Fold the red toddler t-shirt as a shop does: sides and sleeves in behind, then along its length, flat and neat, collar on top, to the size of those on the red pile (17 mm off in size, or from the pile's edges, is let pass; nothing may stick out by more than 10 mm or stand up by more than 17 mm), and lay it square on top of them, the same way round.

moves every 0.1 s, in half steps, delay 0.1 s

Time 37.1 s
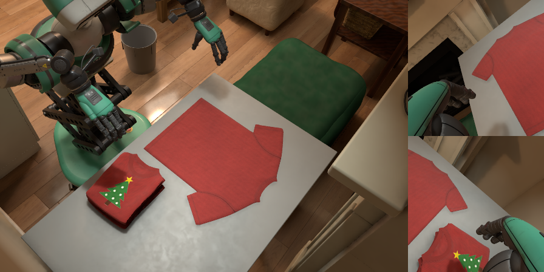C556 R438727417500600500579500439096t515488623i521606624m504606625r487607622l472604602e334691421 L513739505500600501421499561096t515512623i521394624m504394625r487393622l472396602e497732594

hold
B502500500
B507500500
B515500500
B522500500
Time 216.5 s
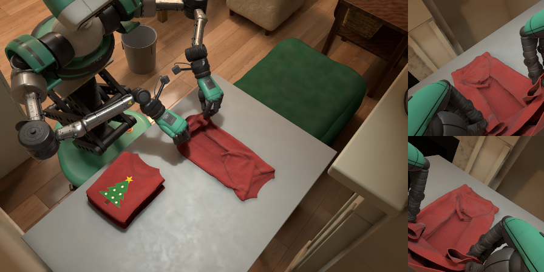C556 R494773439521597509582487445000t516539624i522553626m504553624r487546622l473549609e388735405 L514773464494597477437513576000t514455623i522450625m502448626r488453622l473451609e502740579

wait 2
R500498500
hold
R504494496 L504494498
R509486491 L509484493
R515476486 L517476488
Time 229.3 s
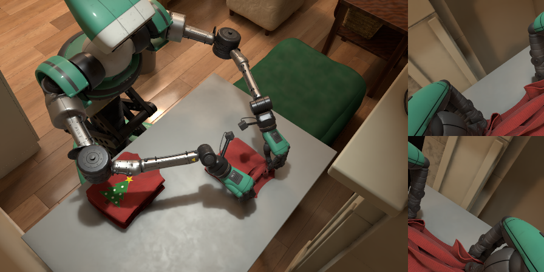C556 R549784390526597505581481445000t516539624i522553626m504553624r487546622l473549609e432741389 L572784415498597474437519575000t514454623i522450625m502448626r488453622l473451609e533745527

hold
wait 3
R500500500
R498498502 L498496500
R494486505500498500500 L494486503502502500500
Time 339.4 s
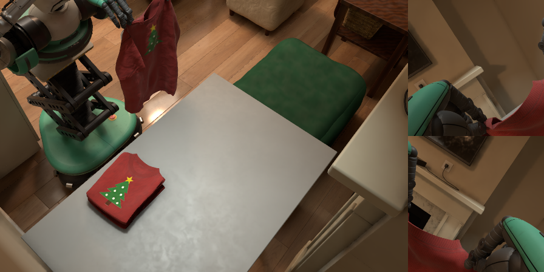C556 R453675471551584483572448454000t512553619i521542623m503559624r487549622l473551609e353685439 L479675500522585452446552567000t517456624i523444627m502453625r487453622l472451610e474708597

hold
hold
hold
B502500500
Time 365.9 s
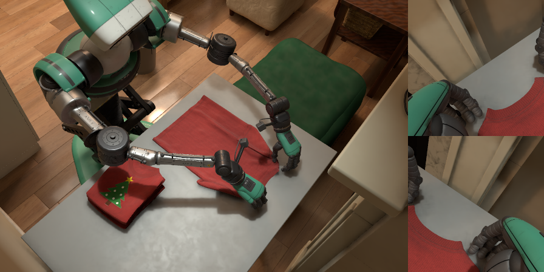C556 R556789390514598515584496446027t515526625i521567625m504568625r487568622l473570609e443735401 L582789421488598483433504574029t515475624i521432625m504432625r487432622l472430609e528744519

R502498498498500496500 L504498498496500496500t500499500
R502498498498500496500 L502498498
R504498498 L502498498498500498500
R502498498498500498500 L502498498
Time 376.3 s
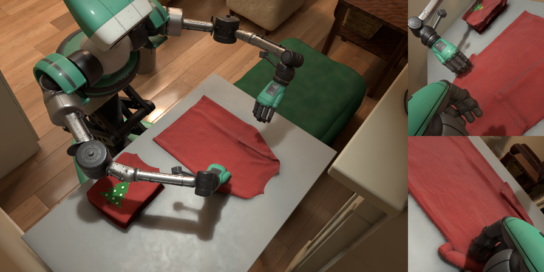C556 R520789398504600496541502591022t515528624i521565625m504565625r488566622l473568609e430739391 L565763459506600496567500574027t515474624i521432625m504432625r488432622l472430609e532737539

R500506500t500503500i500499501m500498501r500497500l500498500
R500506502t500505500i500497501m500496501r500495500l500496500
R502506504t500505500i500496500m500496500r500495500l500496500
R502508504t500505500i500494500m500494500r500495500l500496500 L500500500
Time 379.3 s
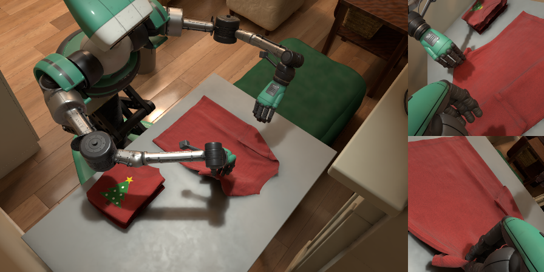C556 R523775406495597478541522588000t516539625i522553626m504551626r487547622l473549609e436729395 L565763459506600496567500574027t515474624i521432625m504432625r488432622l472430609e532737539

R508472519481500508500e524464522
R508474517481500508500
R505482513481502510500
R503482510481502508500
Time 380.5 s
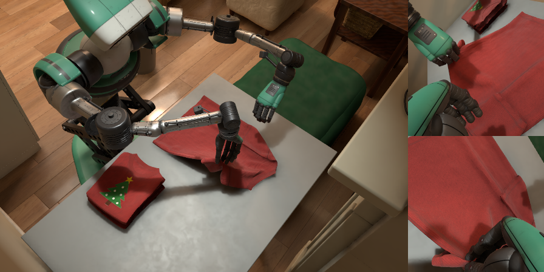C556 R525765410479582446537557573000t516539625i522553626m504551626r487547622l473549609e447718407 L565763459506600496567500574027t515474624i521432625m504432625r488432622l472430609e532736539

hold
R500498500
R500500498498500500500
hold
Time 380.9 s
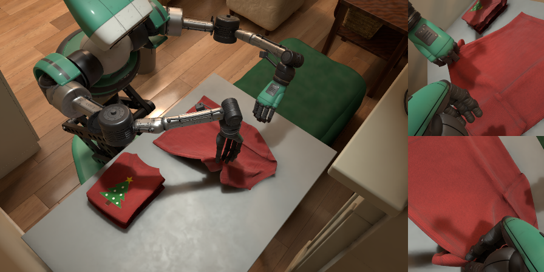C556 R525765410478580444536560572000t516539625i522553626m504551626r487547622l473549609e448717408 L565763459506600496567500574027t515474624i521432625m504432625r488432622l472430609e532736539

hold
hold
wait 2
R500506502
R500512502
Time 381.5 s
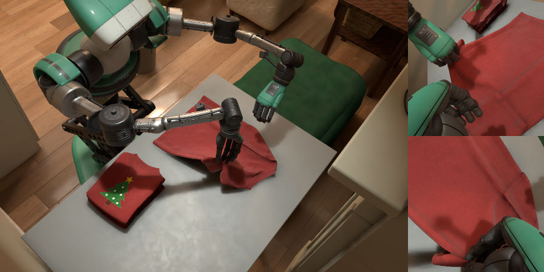C556 R525765411478580443536560571000t516539625i522553626m504551626r487547622l473549609e448717408 L565763459506600496567500574027t515474624i521432625m504432625r488432622l472430609e532736539

R500516502502500500500
R500516504
R501516506
R501516508
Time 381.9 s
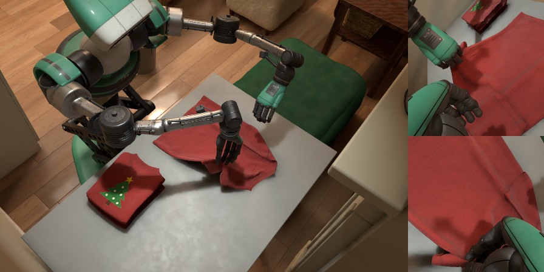C556 R525769411478580444536560572000t516539625i522553626m504551626r487547622l473549609e448719408 L565763459506600496567500574027t515474624i521432625m504432625r488432622l472430609e532736539

R503516510
R503514512502500498500
R506514515e502500504
R506514517
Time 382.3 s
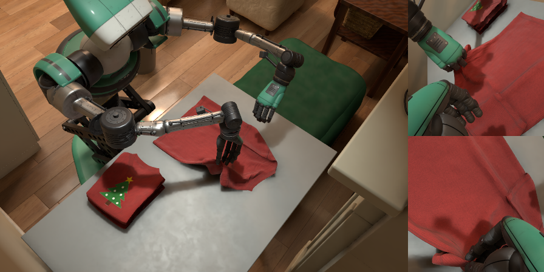C556 R526772414479581445536559572000t516539625i522553626m504551626r487547622l473549609e449720408 L565763459506600496567500574027t515474624i521432625m504432625r488432622l472430609e532736539

R506514519
R506514519502500500500
R506514517504500498500
R506514515506500497500
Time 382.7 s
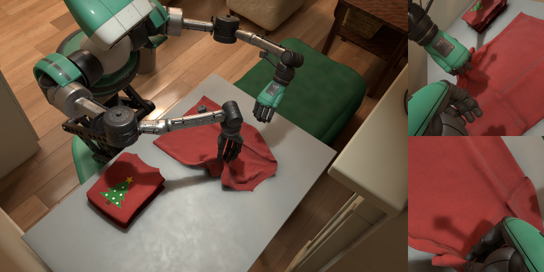C556 R528776418480582446536557573000t516540625i522553626m504551626r487547622l473549609e450721410 L565763459505600496567500574027t515474624i521432625m504432625r488432622l472430609e532736539

R503512514508500497500
R503512514508500497500
R503510514506500497500
R505510513504500498500
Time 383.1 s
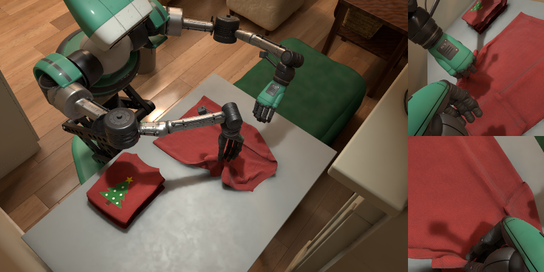C556 R528778420481584450537554576000t516540625i522553626m504551626r487547622l473549609e450723409 L565763459506600496567500574027t515474624i521432625m504432625r488432622l472430609e532736539

R505508512504500498500
R503508510504500498500
R501504506
hold
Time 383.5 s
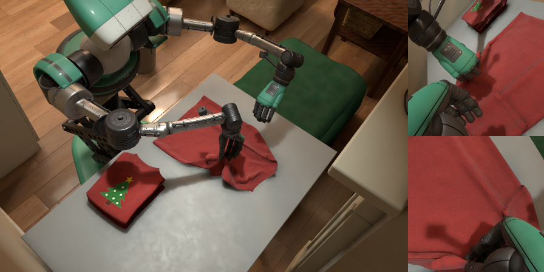C556 R529780422482586452538551577000t516540625i522553626m504551626r487547622l473549609e450725409 L565763459506600496567500574027t515474624i521432625m504432625r488432622l472430609e532736539

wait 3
R500504502504500498500
R500506502508500495500
R500508502510498495500
R500508504510498497500
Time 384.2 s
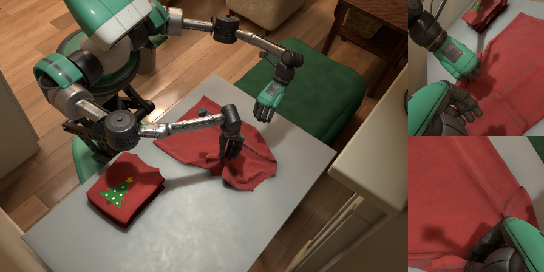C556 R530781423484588454539548579000t516540625i522553626m504551626r487547622l473549609e449726408 L565763459505600496567500574027t515474624i521432625m504432625r488432622l472430609e532736539

R500510504510500497500
R502508504510500495500
R500510502510500495500
R500508502508498495500
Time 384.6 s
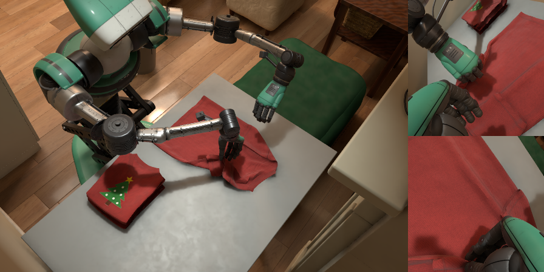C556 R530783424487591460540541582000t516540625i522553626m504551626r487547622l473549609e448728406 L565763459505600496567500574027t515474624i521432625m504432625r488432622l472430609e532736539

R500506502t504539479
hold
hold
hold
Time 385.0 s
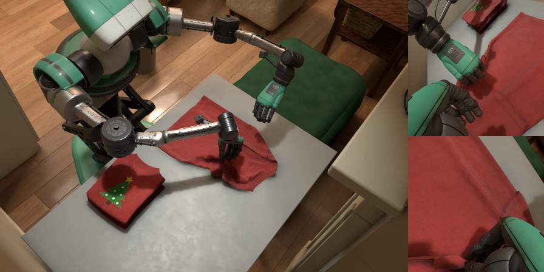C556 R530784424489592462540539583000t516540625i522553626m504551626r487547622l473549609e448729405 L565763459505600496567500574027t515474624i521432625m504432625r488432622l472430609e532736539

hold
R498498500504500500500t504535482i497480491m500491495r500501500l499502501
R498496498508500497500t501518492i498492496m500500498r500507500l499506501
R498496498510502495500t500498498i499508500m500509499r500512500l499514501
R498496498510500495500t499490500i499509499m501512500r500515500l500515500
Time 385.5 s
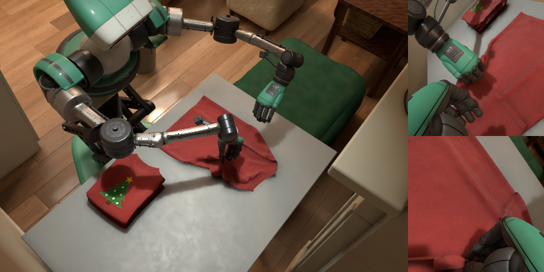C556 R530784424491594467541534585001t515540623i521557626m504557625r487556622l472558610e446730404 L565763459505600496567500574027t515474624i521432625m504432625r488432622l472430609e532736539

R498496500510500497500t500487500i500510498m501511500
R500496498510500497500i500506499l501505499
R500496498510500497500t500496500i500502500m500502500
R498496498510500495500t500500501e491498489
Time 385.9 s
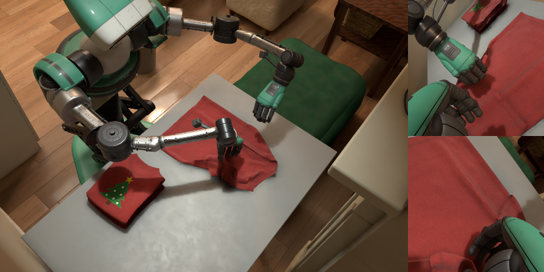C556 R530783424493596474541527587021t515529624i521564625m504565625r487564622l473566609e445731402 L565763459505600496567500574027t515474624i521432625m504432625r488432622l472430609e532736539

R498490498510504495500t500501500m500499500
R498482496510506495500
R498478496510506495500
R498480496510506495500
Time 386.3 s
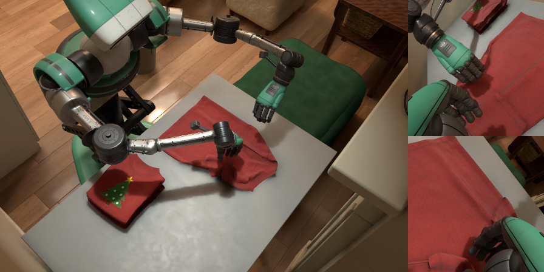C556 R530780423496598480545519587019t515530624i521564625m504564625r487564622l473566609e442731400 L565763459505600496567500574027t515474624i521432625m504432625r488432622l472430609e532737539

R498480498510506495500
R498480496510508495500
R498480496510508495500
R497480494510508495500
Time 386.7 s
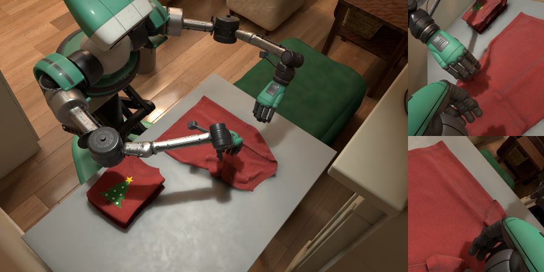C556 R530777423498599486550513586019t515530624i521564625m504564625r487564622l473566609e439731397 L565763459505600496567500574027t515474624i521432625m504432625r488432622l472430609e532737539

R493486487510508495500
R488492481508510495500
R485496475506512495500
R485496473506512497500
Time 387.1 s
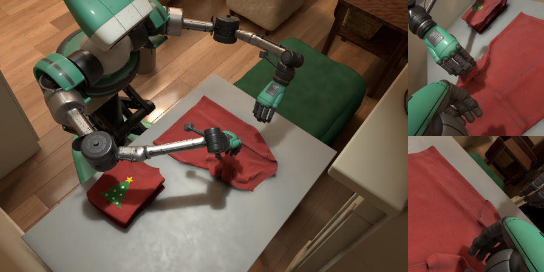C556 R528775420501600492556506583019t515530624i521564625m504564625r487564622l473566609e434732393 L565763459505600496567500574027t515474624i521432625m504432625r488432622l472430609e532737539

R485496473506512497500
R485496475506512495500
R485496473506512495500
R485496475506510495500
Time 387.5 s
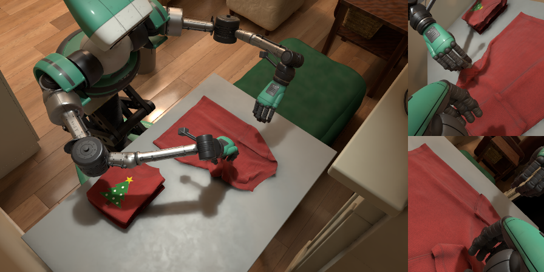C556 R525774415503600496563501578019t515530624i521564625m504564625r487564622l473566609e428733390 L565763459505600495567500574027t515474624i521432625m504432625r488432622l472430609e532737539

R490498485
R496500496500502500500e494492497
hold
hold
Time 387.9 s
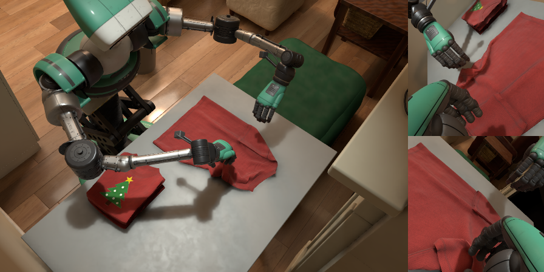C556 R524774413504600497565500576019t515530624i521564625m504564625r487564622l473566609e426733388 L565763459505600496567500574027t515474624i521432625m504432625r488432622l472430609e532736539

R495504494
R491508491502500502500
R489512487
R489514489
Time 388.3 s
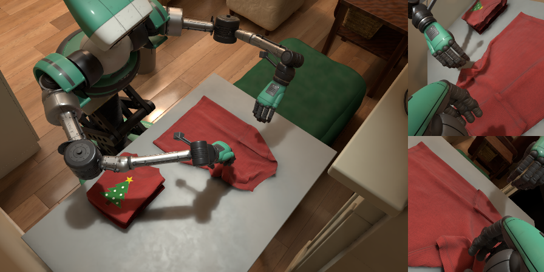C556 R522776411503600498565500576019t515530624i521564625m504564625r487564622l473566609e425733388 L565763459505600496567500574027t515474624i521432625m504432625r488432622l472430609e532737539

R489514489500500502500
R489516489502500502500
R491518491502500502500
R493522493502500502500
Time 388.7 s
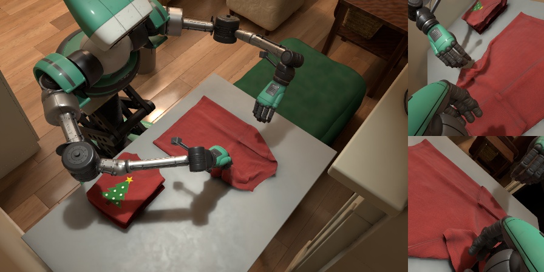C556 R520780409502600499565500576019t515530624i521564625m504564625r487564622l473566609e423735387 L565763459506600496567500574027t515474624i521432625m504432625r488432622l472430609e532736539

R496522496
R498522498500500502500
R498520498500500502500
R498520498502500502500
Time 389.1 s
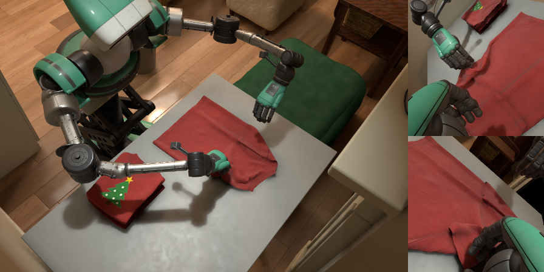C556 R520784408501600499565500576019t515530624i521564625m504564625r487564622l473566609e423737387 L565763459506600496567500574027t515474624i521432625m504432625r488432622l472430609e532736539

R498518500
R500516500
hold
R500504500
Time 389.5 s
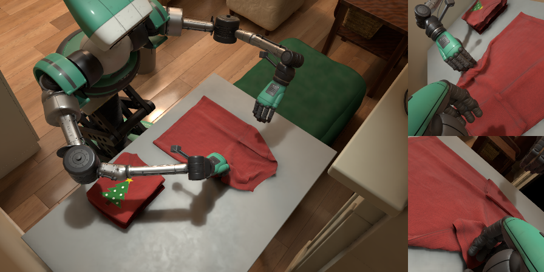C556 R519787408500600500565500576019t515530624i521564625m504564625r487564622l473566609e423739387 L565763459506600496567500574027t515474624i521432625m504432625r488432622l472430609e532736539

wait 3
R498502500
R498504500
R500504500
R500504500
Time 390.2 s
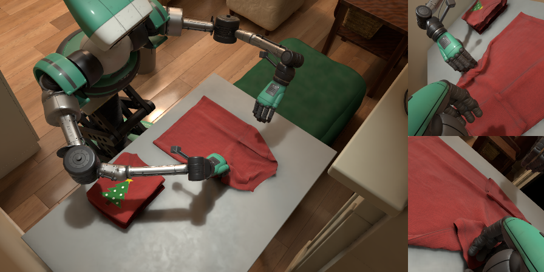C556 R519788408500600500565500576019t515530624i521564625m504564625r487564622l473566609e423740387 L565763459506600496567500574027t515474624i521432625m504432625r488432622l472430609e532736539

R500504502
R500506500
R500504500
R500504500
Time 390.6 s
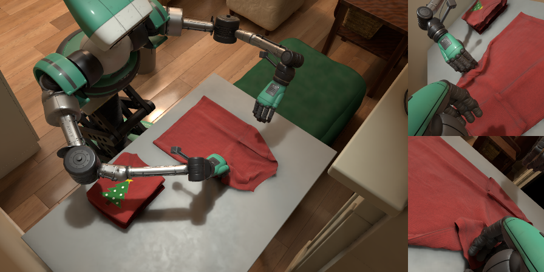C556 R519789408500600500565500576019t515530624i521564625m504564625r487564622l473566609e423740388 L565763459506600496567500574027t515474624i521432625m504432625r488432622l472430609e532736539

R500504500
R500506500
hold
hold
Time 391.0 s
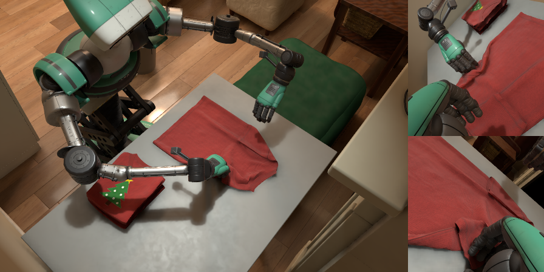C556 R520789408501600500565499576018t515530624i521563625m504563625r487564622l473566609e423740388 L565763459506600496567500574027t515474624i521432625m504432625r488432622l472430609e532736539

Rm499500501
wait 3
Rt500501500i500499500m500498500r500498500l500498500
R500504500t500504500i500496500m500495500r500495500l500495500
R502504502m500495500r500495500
R502504504t500504500i500496500m500495500r500495500l500495500
R502502504t500503500i500496500m500495500r500495500l500495500
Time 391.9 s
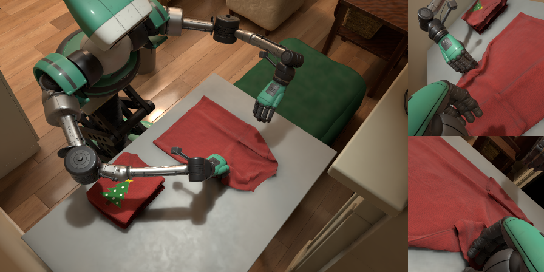C556 R520789409501600500565499576010t515534624i521559625m504558625r487559622l472561609e423740388 L565763459506600496567500574027t515474624i521432625m504432625r488432622l472430609e532737539

Rt500503501i500496501m500495500r500495500l500495500
R502504502t500503501i500496501m500494500r500494500l500495500
Rt499504500i500495500m500494500r500494500l500495500
R500506502t499506499i500493499m500494499r500494500l500495500
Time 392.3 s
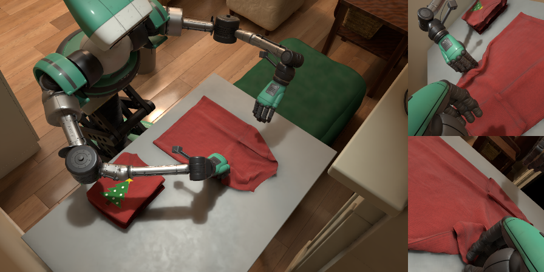C556 R521789410501600500565499576000t515537625i521554626m504551626r487552622l472554609e424740388 L565763459506600495567500574027t515474624i521432625m504432625r488432622l472430609e532736539

Rt500507500i500494499r500495500l500495500
Ri500494499
Rt500506499m501498500
Rt501507498
